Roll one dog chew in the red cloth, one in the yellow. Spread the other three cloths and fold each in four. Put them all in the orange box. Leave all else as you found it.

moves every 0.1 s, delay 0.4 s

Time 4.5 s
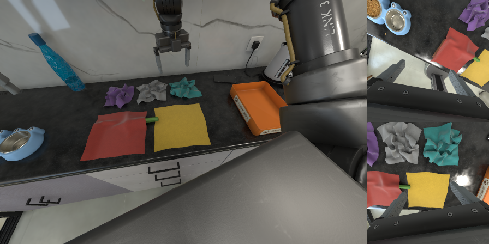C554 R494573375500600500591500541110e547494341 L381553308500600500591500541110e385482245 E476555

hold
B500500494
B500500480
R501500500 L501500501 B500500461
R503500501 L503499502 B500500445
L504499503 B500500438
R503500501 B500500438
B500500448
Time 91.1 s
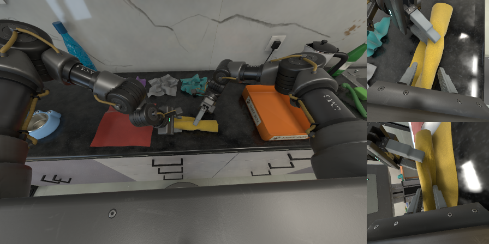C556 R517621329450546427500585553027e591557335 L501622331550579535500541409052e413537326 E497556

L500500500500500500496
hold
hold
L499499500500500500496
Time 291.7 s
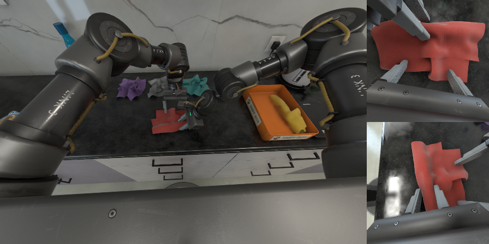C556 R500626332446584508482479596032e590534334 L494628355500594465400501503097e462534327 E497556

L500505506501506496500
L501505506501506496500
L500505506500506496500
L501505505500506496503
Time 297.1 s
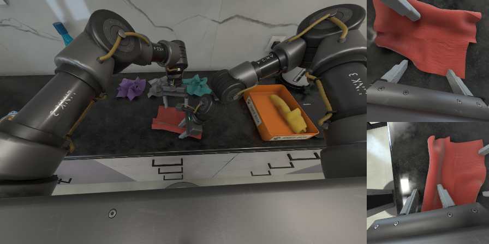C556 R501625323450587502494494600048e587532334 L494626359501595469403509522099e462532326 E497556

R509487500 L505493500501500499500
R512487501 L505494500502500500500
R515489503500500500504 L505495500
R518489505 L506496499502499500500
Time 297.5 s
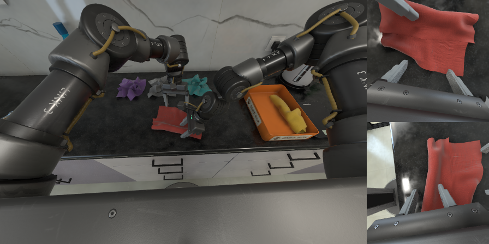C556 R503622323450587502494494600051e591529333 L496622360503596471403510522099e461530326 E497556

R521489506501500500500 L506497499
R522489507e524489488 L506497499501500500500
R521491507 L505498498501500500500
R518492507 L505498498
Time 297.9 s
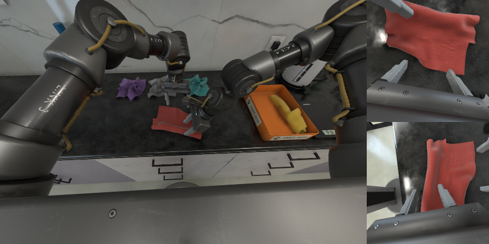C556 R508617324450587502494494600051e598525330 L498620360503596473403510523099e462528325 E497556

R515494505 L503499498501500500500
R509496503501500500500 L502499500
hold
R500500500
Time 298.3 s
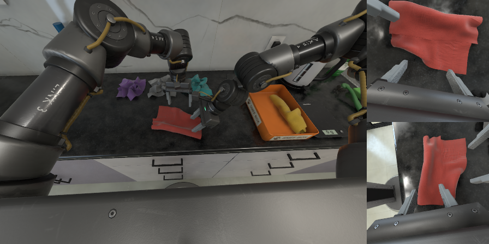C556 R516613326450587503494493600055e606522326 L500619359504597475403509522099e462527325 E497556

hold
hold
L500502497503502500500
L500504494505505500500
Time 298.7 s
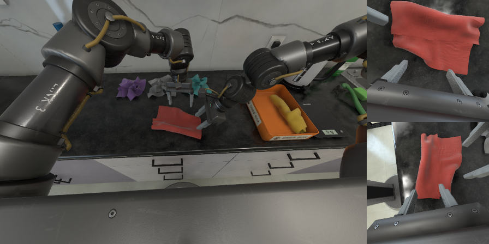C556 R519611327450586504494492600055e609522324 L501619359503597475403509522099e462527325 E497556

L499505491507507500500
L498505490508508500500
L499505490509508500500
L500506490509508500500
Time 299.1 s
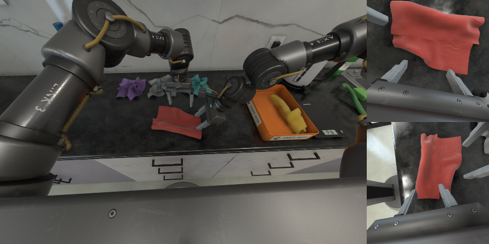C556 R519611327450586504494492600055e609522324 L501619358503597477403509524099e460526325 E497556

L500507492507507500500
L499507493506505500500
L499508495505504500500
L499508496504503500500
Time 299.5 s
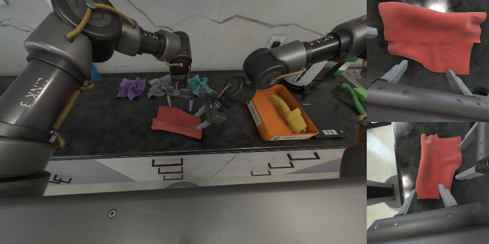C556 R519611327450586504494492600055e609522324 L500621355501599488406505535099e456523325 E497556

L499509497503502500500
L499509498502501500500
L500509498502501500500
L500507498502501499500
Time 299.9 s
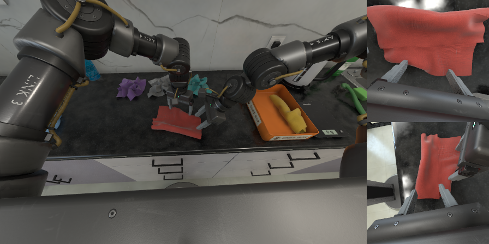C556 R519611327450586504494492600055e609522324 L500624352500600496409502542099e454523326 E497556

L500505499
hold
hold
hold
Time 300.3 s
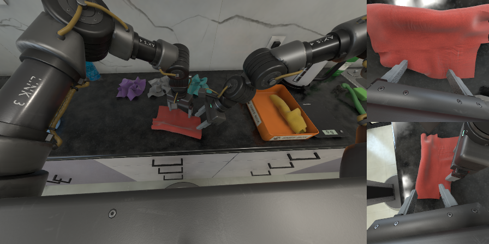C556 R519611327450586504494492600055e609522324 L500628352500600499410501544099e453524326 E497556

hold
L500501499
L500502499
L500503500
L500503500
hold
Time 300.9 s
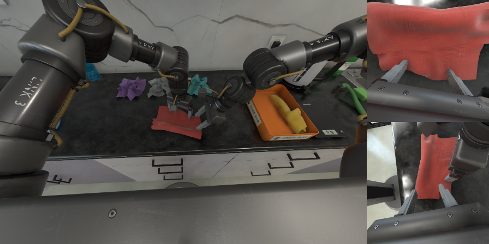C556 R519611327450586504494492600055e609522324 L500628351501600500410501544099e453525326 E497556

L499503501
L499503502499499500500
L499503504499497500500
L499502505500496500500
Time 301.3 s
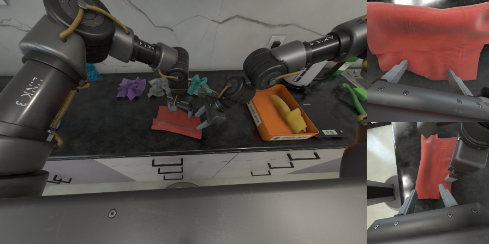C556 R519611328450586504494492600055e609522325 L500629352501600500410501544099e453525327 E497556

L498502506500495500500
L498503506500495500500
L498503506500495500500
L498503507500495500500
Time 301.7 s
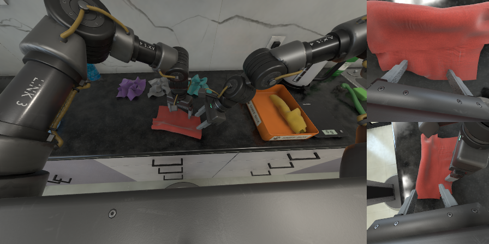C556 R519611328450586504494492600055e609522325 L500629353501600500409501542099e453525327 E497556

L497502507499494500500
L497503508499494500500
L497503507500494500500
L498503507500494500500
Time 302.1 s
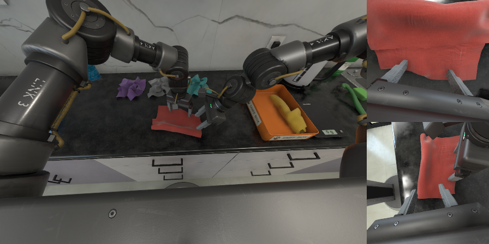C556 R519611328450586504494492600055e609522325 L499629355501600500407501536099e453526327 E497556

L498503507500494500500
L498503507500494500500
L498503507500495500500
L497503507499495500500
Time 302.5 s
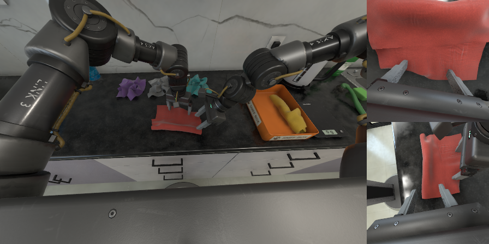C556 R519611327450586504494492600055e609522324 L499629357501600500404501529099e453527327 E497556

L497503506499495500500
L498503506500496500500
L498503505500496500500
L499503504500497500500
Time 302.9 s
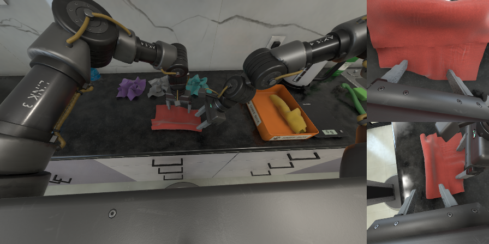C556 R519611328450586504494492600055e609522325 L498629360501600500402501521099e453529327 E497556

L499502503
L499502502500499500500
hold
hold
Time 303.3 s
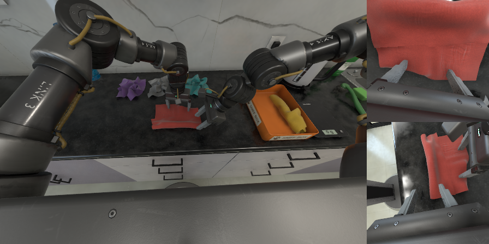C556 R519611328450586504494492600055e609522325 L497629362501600500401501516099e453529328 E497556

hold
R495501502501501498492
R490503503502502496480
R485504504503502494500
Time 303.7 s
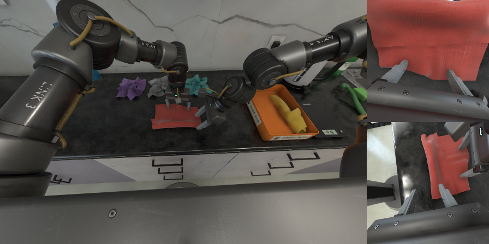C556 R519611327450586504494492600055e609522324 L497629362501600500401501515099e453529328 E497556

R483504505504502493474
R482504506504502493500
R482505505504503494492
R482505505504503494500
R483505505504502494495e460489504
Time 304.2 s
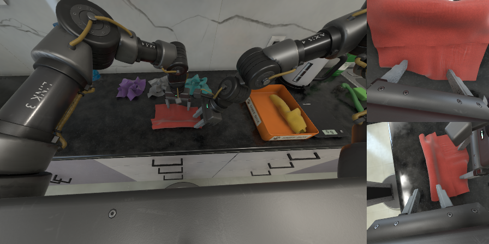C556 R515612328455589507495490599028e599519328 L497629362501600500401501515099e453529328 E497556

R484506506504501494500e462492503
R484507506504501495500
R485508505503501495500
R485508505503501495496
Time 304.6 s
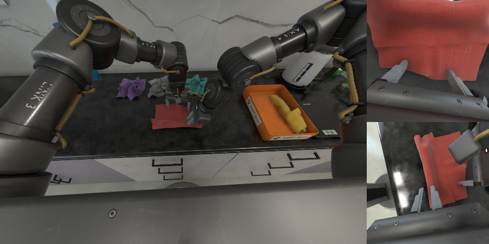C556 R508614330463592513498485599010e583516331 L497629362501600500401501515099e453529328 E497556

R486508504503501495500
R486508505503501495495
R489507504502501496500
R491506503502500497500
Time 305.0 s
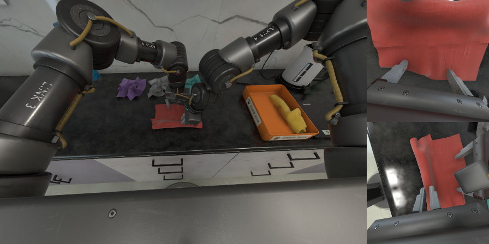C556 R503617333470594518498480598004e570515332 L497629362501600500401501515099e453529328 E497556

R495503502
hold
hold
hold
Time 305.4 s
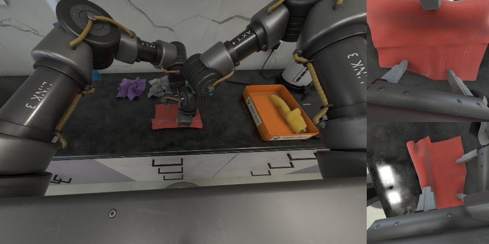C556 R498620334476595522498477597000e560516331 L497629362501600500401501515099e454529328 E497556

hold
hold
R501500501
hold
hold
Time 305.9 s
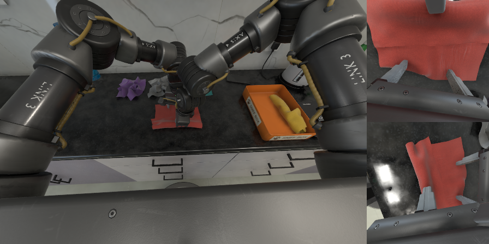C556 R497620334477595523497476597000e559516331 L497629362501600500401501515099e453529328 E497556

hold
R499502502500501500500
R499503503
R499504504
R499504504
hold
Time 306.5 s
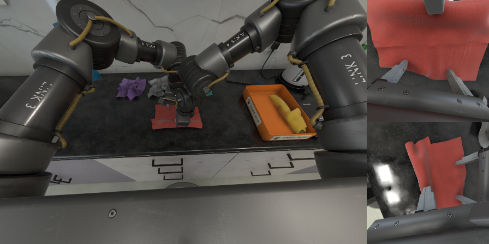C556 R497620335477595523498476597000e560516332 L497629362501600500401501515099e453529328 E497556

hold
hold
hold
hold
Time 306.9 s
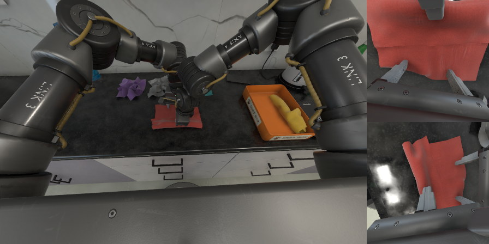C556 R496622336477595523498476597000e559517332 L497629362501600500401501515099e453529328 E497556

R500501501
R499502501
hold
R500502498
R500502496
R500502494
R500503494
R500503495
R501503495
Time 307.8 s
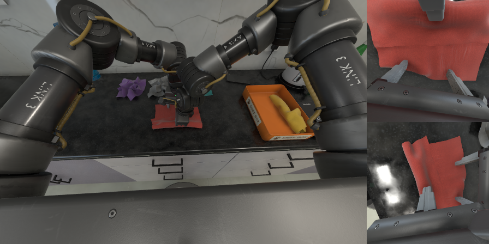C556 R496622336477595523498476597000e559517332 L497629362501600500401501515099e453529328 E497556

R501503494
R501503494
R500503494
R500503495
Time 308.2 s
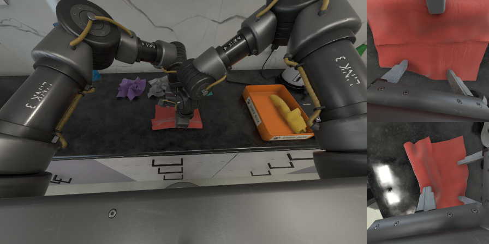C556 R496622334477594523498476597000e558517332 L497629362501600500401501515099e453529328 E497556

R500503495
R500502494
R500503494
R500503494
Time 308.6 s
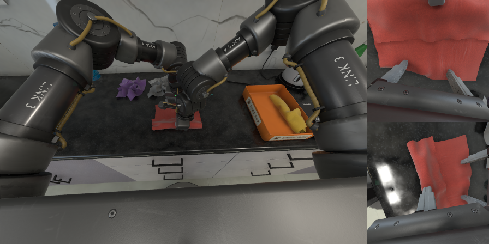C556 R497623331477595523498476597000e557518332 L497629362501600500401501515099e453529328 E497556

R500502495
R500502495
R500502495
R500502494
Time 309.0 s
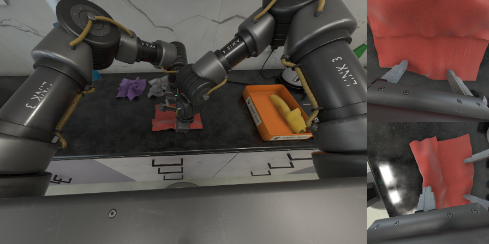C556 R497623329477594523498476597000e556518332 L497629362501600500401501515099e453529328 E497556

R500502495
R500502495
R500502495
R500502495
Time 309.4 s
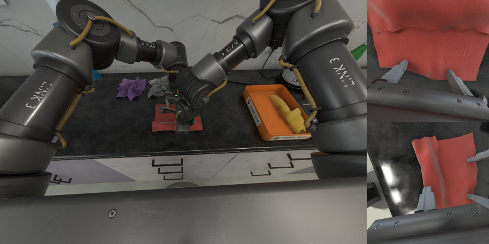C556 R497624327477595523498476597000e555518332 L497629362501600500401501515099e453529328 E497556

R499502497
hold
hold
hold
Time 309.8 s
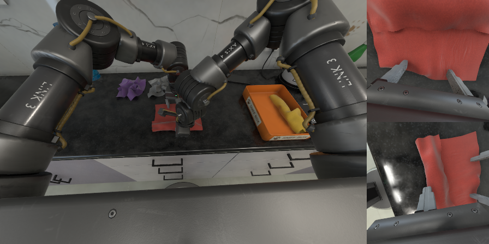C556 R497625325477595523498476597000e554519332 L497629362501600500401501515099e453529328 E497556

R501497500499500500510 L500500499499499500497
R501493499499499501508 L499497499
R501490499498499501500 L499494499499499500500
R501489499498499501510 L500491499499498500497
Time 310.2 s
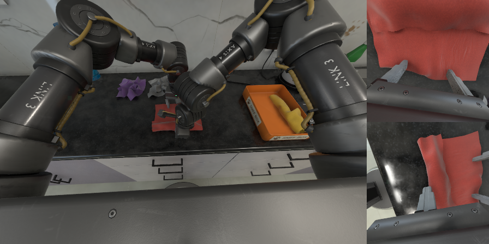C556 R497625324477595523498476597000e553519332 L497629362501600500401501515099e453529328 E497556

R501490499498500501500 L500490499
R501492499498500501508 L499491499500497501500
R502495500498500501500 L498492499500496500500
R503496501498499502505 L497492497500494499496
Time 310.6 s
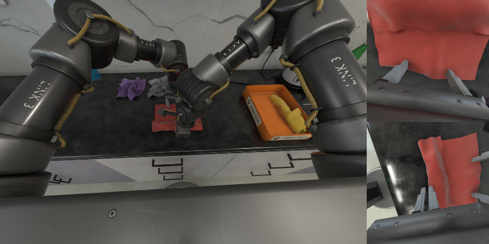C556 R497622324476595520497478598006e557517331 L497627362501600498401501513093e453528327 E497556

R504498501 L496491496500492498500
R506498501499499502506 L495491494500490498497
R508498501499499503500 L493491493500487497500
R509498502498499503506 L491492492500485497496
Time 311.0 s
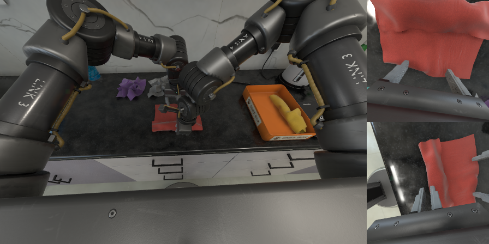C556 R498619324474595518497481598019e560516331 L496623361501600498400501507089e451526327 E497556

R509498503498499503500 L491492492500483496500
R509498503498499503505 L490492491500482495496
R510498502499499504500 L489492489500481495500
R510499502499499504505 L489493488499480494496
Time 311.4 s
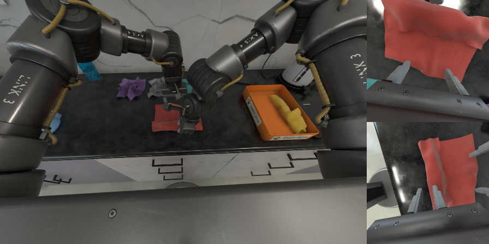C556 R501619324470594516497482598031e567517332 L494620359505600499401505491082e444524327 E497556

R510499503499499504500 L490493488499480494500
R510499504499499504503e523503498 L490494488498480494497
R510499503499499503500e522503498 L491495488498480494500e472501496
R509499502499499503500e521505498 L491496488498480494496
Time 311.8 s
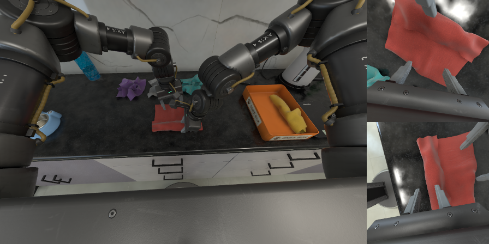C556 R504618325466593514496484599041e577519332 L490617355511599501407511466074e432524327 E497556

R508499502498499503500e520507498 L492497488498481494500
R506500502498499503503 L494498488497482494500
R505501502499499503500 L495500488497483493500
R504501502499500503500 L495501487497483493496
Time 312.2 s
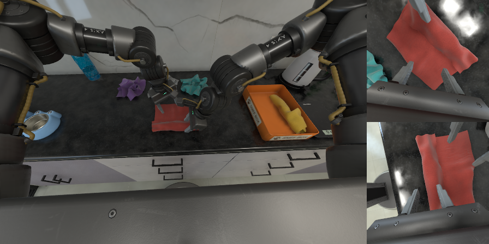C556 R508618326461591512495485599044e586521332 L486615350519598504420518442067e420525325 E497556

R504500502499500503500 L495502485496482493500
R504500501 L496503484495481493496
R504501501499499502500 L497504484495481492500
R504502501499499503503 L496505483495482491496
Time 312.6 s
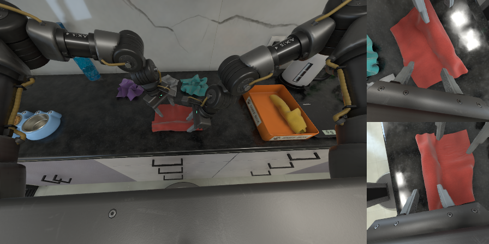C556 R510618327457590510495487599047e592523331 L484615345527596506438522424063e410528324 E497556

R503502502499500503500 L496505483495482491500
R503502502499500503500 L497505483494482492500
R503501502 L497505483494483492500e482513492
R503501501499500502500 L497505483494484492496e481511491
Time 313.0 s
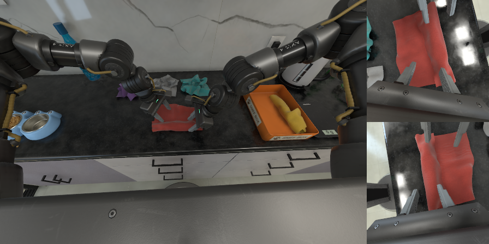C556 R512618328454589508494488599047e597526330 L483616339535593508462522410055e401534321 E497556

R502501501499500502500 L498504485494486492500
R502502500 L498505486494487493500
R502501501500500501500 L498504489495489494500
R502501501500500501500 L499503491496491495500
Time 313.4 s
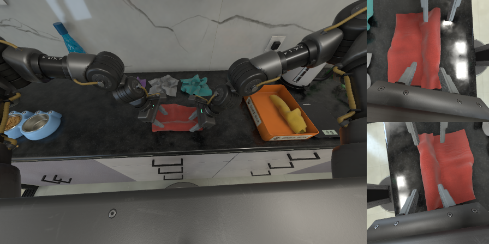C556 R513619329452587507495489599050e601528330 L481618333543590510487517402051e392539318 E497556

L499501494
L500500497499498499500
hold
hold
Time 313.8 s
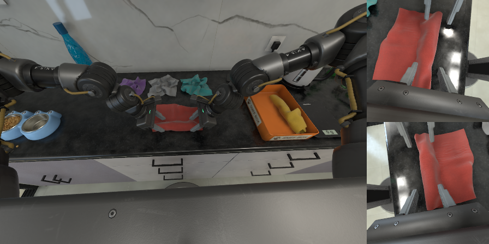C556 R514619329450586507495490599050e603529329 L481620328549586511503511401051e387544315 E497556

R498502500 L501502501
R496505501 L503504502
R495508501 L504507503
R495509502 L505508504501500500500
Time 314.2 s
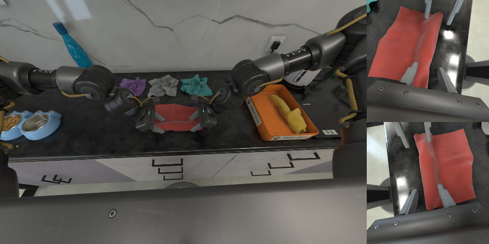C556 R514619329450586506495490599050e603530329 L481620327550586511505510401051e386544315 E497556

R495509502500499501500 L505508504
R494508502 L505507503
R494508500 L505508502
R494508500 L505509501
